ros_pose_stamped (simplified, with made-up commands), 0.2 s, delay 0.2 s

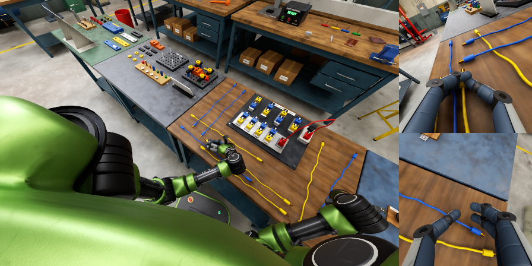R 289 -503 85, -17 -54 -83, -97 -7 24, 17, tips 0 -17 145, 12 17 146, -12 16 147. L 449 99 15, 30 85 -44, 79 -48 -38, 0, tips 0 6 142, 12 2 142, -12 -15 146. Base. Head 22 59. Camera 94 24 719, 47 19 -86, 37 -93 0
right_pose: {position: {x: 0.2886, y: -0.5026, z: 0.0853}, orientation: {x: 0.720, y: -0.629, z: 0.119, w: 0.268}}
right_gripper: {position: 0.0169}
right_thumb: {thumb_x: 0.0000, thumb_y: -0.0175, thumb_z: 0.1454}
right_index: {index_x: 0.0115, index_y: 0.0168, index_z: 0.1464}
right_middle: {middle_x: -0.0115, middle_y: 0.0163, middle_z: 0.1467}
left_pose: {position: {x: 0.4488, y: 0.0989, z: 0.0153}, orientation: {x: -0.782, y: -0.329, z: -0.356, w: 0.393}}
left_gripper: {position: 0.0000}
left_thumb: {thumb_x: 0.0000, thumb_y: 0.0057, thumb_z: 0.1417}
left_index: {index_x: 0.0115, index_y: 0.0022, index_z: 0.1417}
left_middle: {middle_x: -0.0115, middle_y: -0.0147, middle_z: 0.1464}
base: {forward: 0.0000, left: 0.0000, turn_left: 0.000}
head: {pan: 0.382, tilt: 1.035}

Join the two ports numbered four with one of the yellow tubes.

right_pose: {position: {x: 0.2917, y: -0.4815, z: 0.0861}, orientation: {x: 0.709, y: -0.626, z: 0.117, w: 0.304}}
right_gripper: {position: 0.0174}
right_thumb: {thumb_x: 0.0000, thumb_y: -0.0178, thumb_z: 0.1455}
right_index: {index_x: 0.0115, index_y: 0.0172, index_z: 0.1465}
right_middle: {middle_x: -0.0115, middle_y: 0.0166, middle_z: 0.1468}
left_pose: {position: {x: 0.4466, y: 0.0961, z: 0.0480}, orientation: {x: -0.817, y: -0.342, z: -0.311, w: 0.346}}
left_thumb: {thumb_x: 0.0000, thumb_y: -0.0093, thumb_z: 0.1347}
left_index: {index_x: 0.0115, index_y: 0.0102, index_z: 0.1377}
left_middle: {middle_x: -0.0115, middle_y: 0.0093, middle_z: 0.1355}
